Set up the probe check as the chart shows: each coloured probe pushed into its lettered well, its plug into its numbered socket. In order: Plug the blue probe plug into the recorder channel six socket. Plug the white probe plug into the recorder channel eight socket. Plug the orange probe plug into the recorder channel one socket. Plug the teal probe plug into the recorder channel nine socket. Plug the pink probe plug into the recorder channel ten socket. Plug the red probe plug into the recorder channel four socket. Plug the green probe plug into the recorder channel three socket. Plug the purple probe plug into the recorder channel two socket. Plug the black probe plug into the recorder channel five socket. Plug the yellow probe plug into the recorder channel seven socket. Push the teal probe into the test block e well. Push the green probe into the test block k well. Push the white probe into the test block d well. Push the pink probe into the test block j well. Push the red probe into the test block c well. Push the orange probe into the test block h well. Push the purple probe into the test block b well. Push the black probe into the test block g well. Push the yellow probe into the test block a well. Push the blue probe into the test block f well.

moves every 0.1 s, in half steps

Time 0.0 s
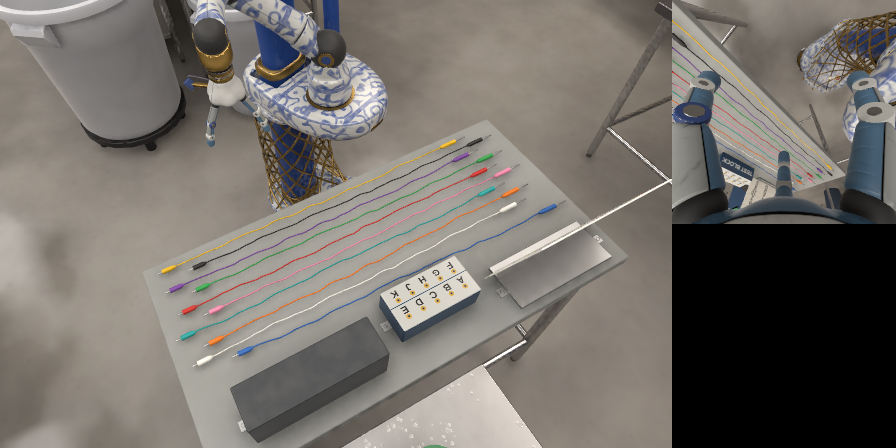C556 R424717475501600500566499576142t500418647i571541647m429541647e418670554

hold
R513502496500504500500t500506500i495497500m505497500
R533506491500510500500t500512500i490494500m510494500
R566514483500522503500t500511500i490494500m510494500
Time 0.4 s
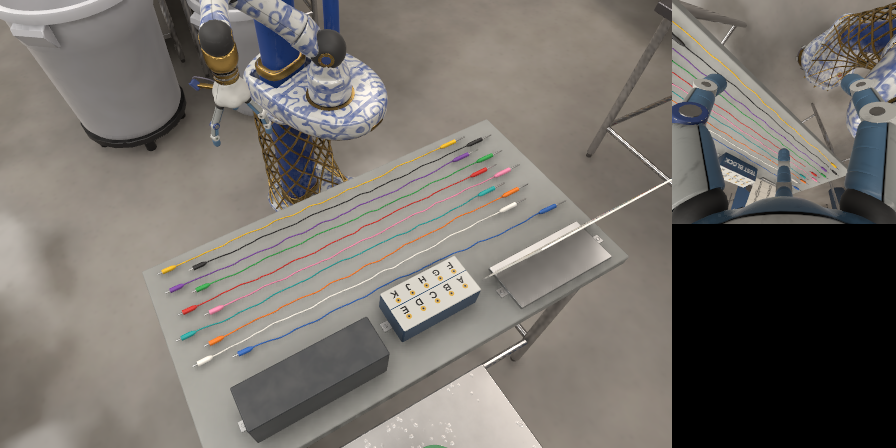C556 R429718474501600500569499572130t500427647i563536647m437537647e419669553

R599520474500532503500t500509499i491495499m509495499
R620524468500538503500t500506500i491495500m509495500
R629526465499540501500t500505500i490495500m510495500
R633528467499544501500t500506500i490494500m510494500
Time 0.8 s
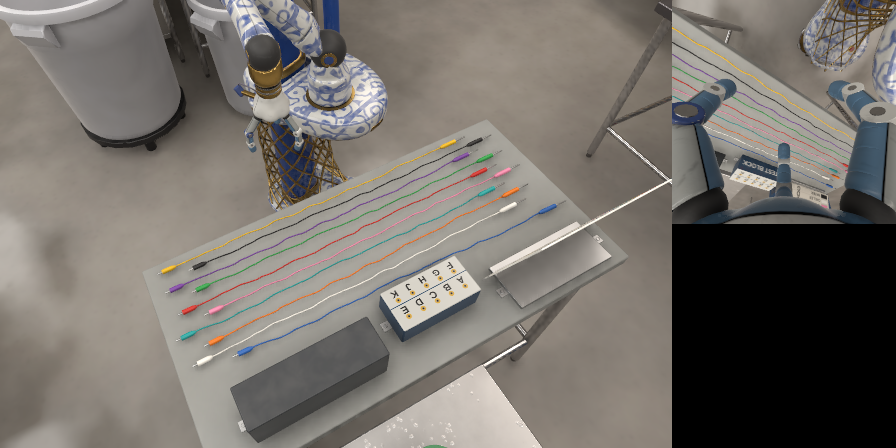C556 R454724467498600501587502550108t500435647i552530647m448530647e428661544

R636528464499544501500t500507500i490494500m510494500
R636526464499544501500t500508500i490494500m510494500
R636526464499544501500t500508500i490494500m510494500
R636526464497544503500t500508500i490494500m510494500
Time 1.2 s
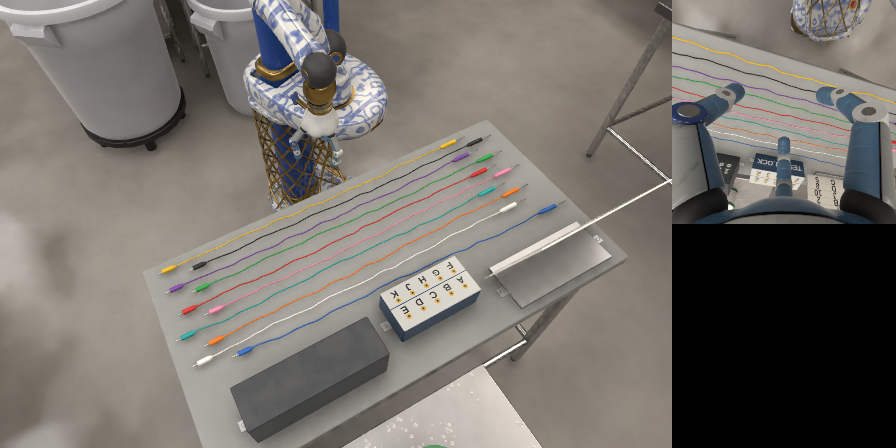C556 R482730459495600502598504520084t500445647i541523647m459523647e444655530

R634526463497542503500t500508500i490494500m510494500
R636526461497542500500t500509500i489494500m511494500
R637526463497544500500t500510500i489494500m511494500
R637526463499544501500t500512500i489494500m511494500
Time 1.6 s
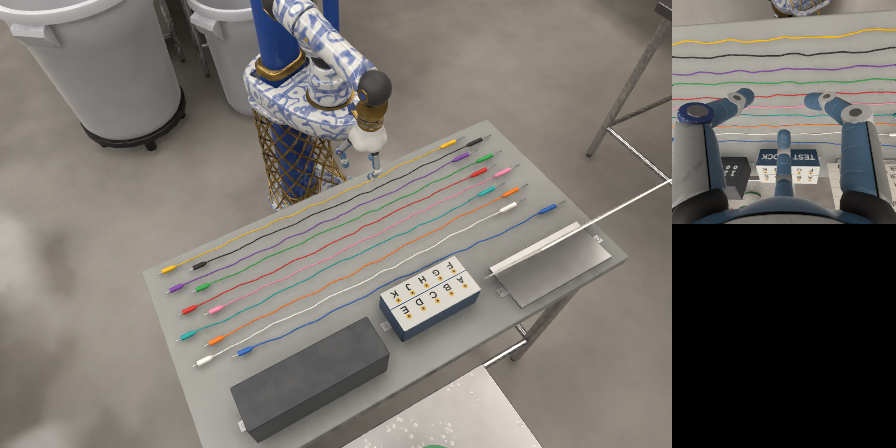C556 R506735452494600504599507492061t500454647i530517647m470517647e460657512

R637528463499544501500t500512500i490494500m510494500
R634528463499544501500t500512500i495497500m505497500
R636526464497544503500t500513500i496498500m504497500
R630526467496542501500m501499500
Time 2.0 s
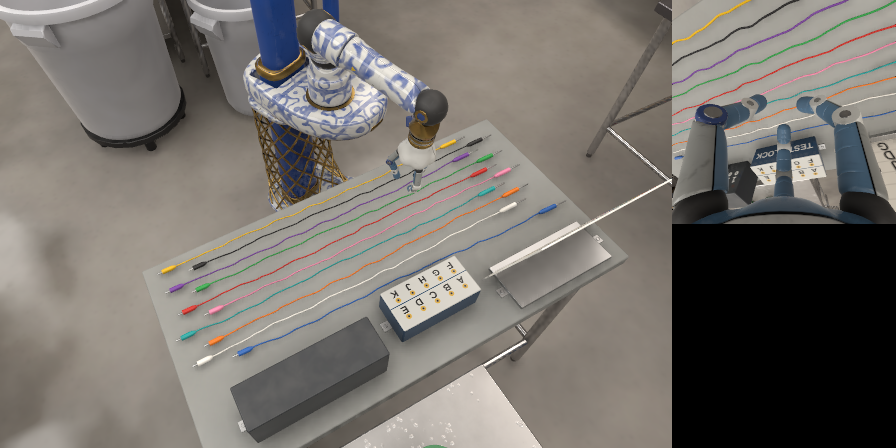C556 R538741443492599507590510458036t500471647i521512647m479512647e480667495

R619526469497536500500t500508497i487492494m513492494
R592520475497528500500t500502500i499499500m501500500e579558468
R560514482499520501500t500505499i495497498m506497498e553546478
R530506491497512500500t500512496i488493494m512493494
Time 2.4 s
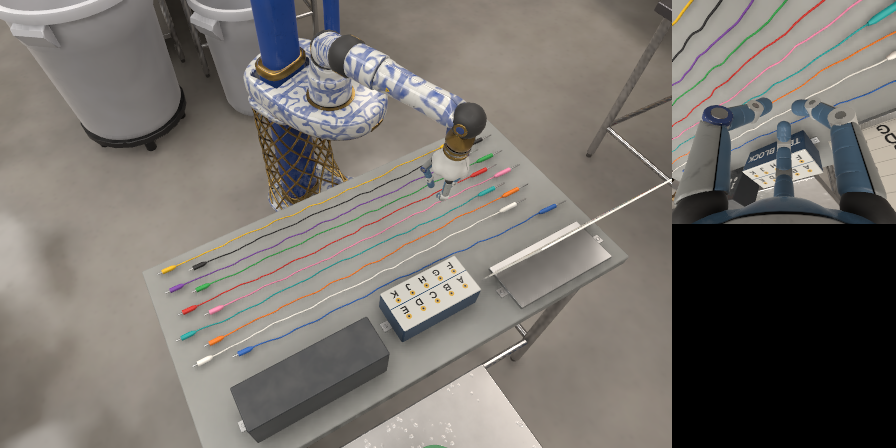C556 R554745439492599508581511442023t500477646i516509645m484509645e498679488

R510502496t500501500i502501500m498501500
R501500499499500499500t500497502i507504503m493504503
hold
hold
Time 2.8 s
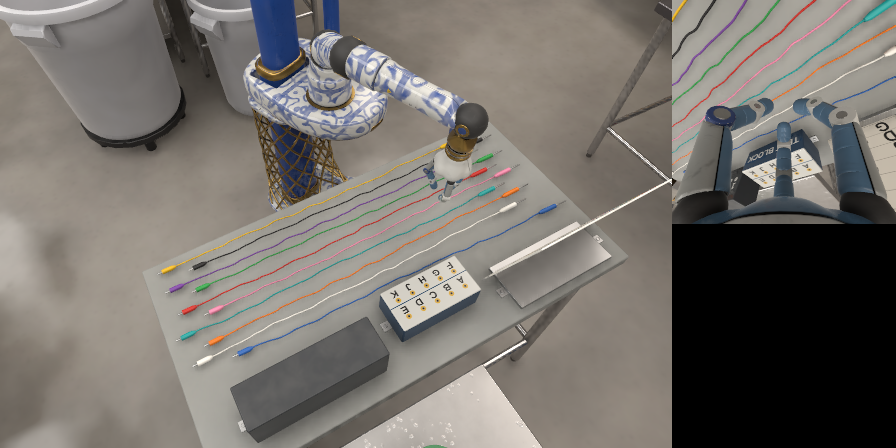C556 R555745439492599507580510441028t500477647i519511647m481511647e499680488

R500498500
R496492498500502497500
R489480494500502494500
R481464491499504493500
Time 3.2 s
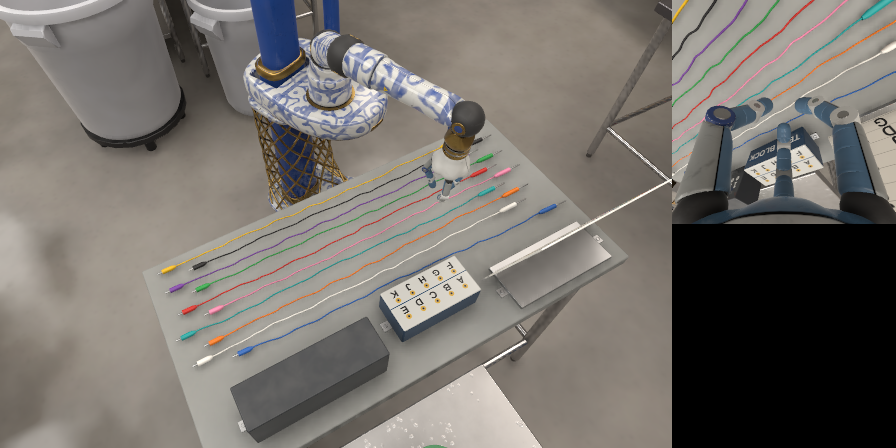C556 R554742438495600507580508440030t500477647i520511647m480511647e497679488

R474450489499506490500
R465436486498506486500e453478508
R455422487496506481500e443472512
R448408488495508480500e437468520
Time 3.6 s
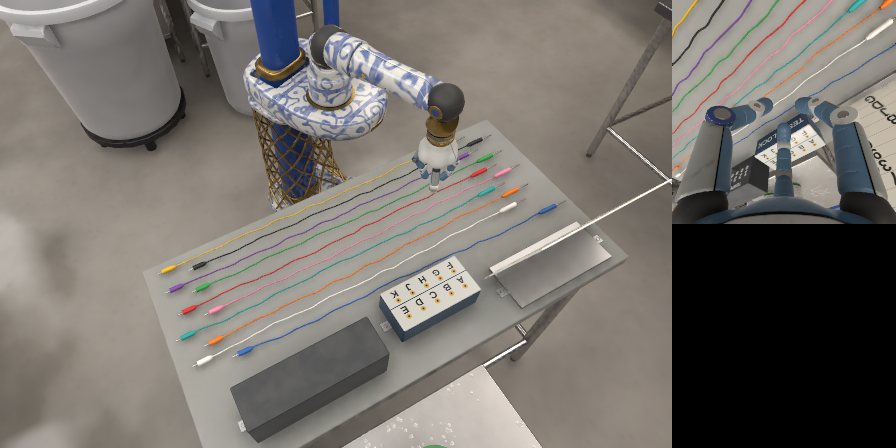C556 R546728435507600504577498436030t500477647i520511647m480511647e488674490

R441394492492510480500e432464527
R432384497492508480500e429462536
R426376506489508480500e429458547
R423370517487508480500e430456557
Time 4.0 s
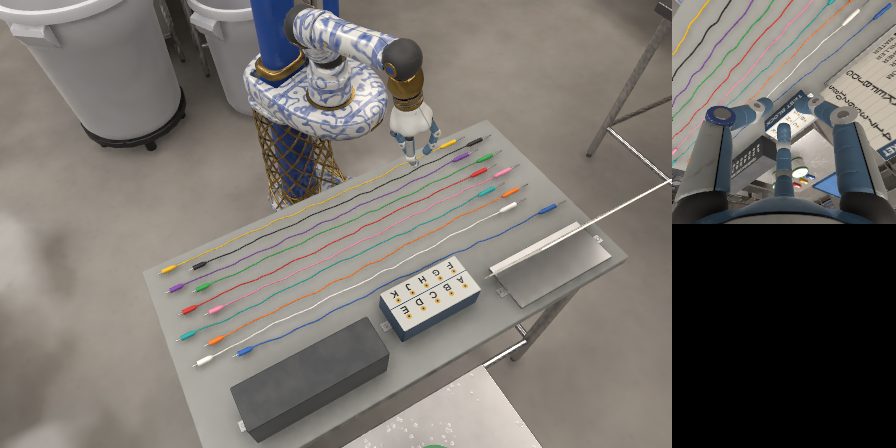C556 R532702435522598496571481432030t500477647i520511647m480511647e473665498

R421364530484506482500e434454567
R425362542482504484500e441454577
R431366555481504488500e451454586
R441374569479504492500e463456592
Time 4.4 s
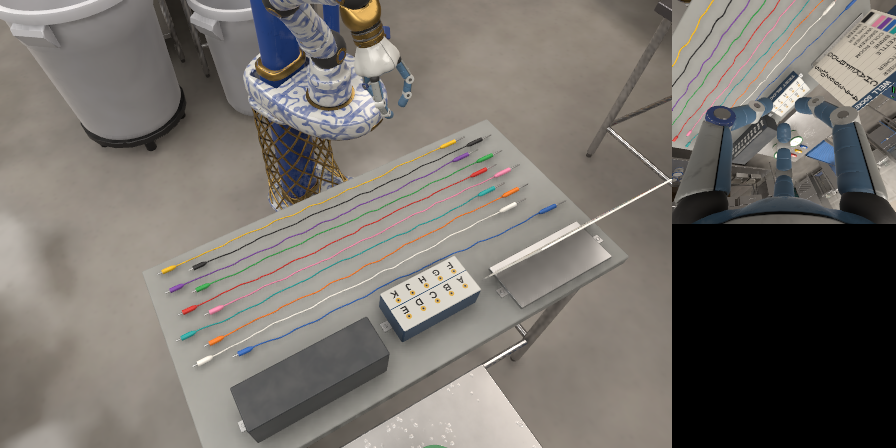C556 R518677442531593483566466433030t500477647i520511647m480511647e460655514

R455382580479502498500
R470396588480500502500
R488414590481498506500e511464594
R504434586485498511500e528466589
